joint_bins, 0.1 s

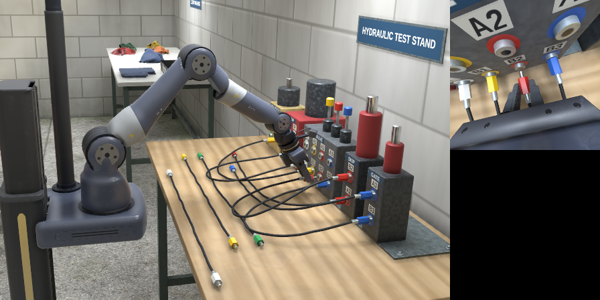R joints -7 54 67 -6 29 11, 717 70 65, 50 1 -87, 1 -100 0, 20. Torso joints 515. Base. Camera 49 -1508 694, 23 93 -30, 97 -23 2

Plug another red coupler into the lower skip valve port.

128 131 122 129 131 127 0 128 128 128 128
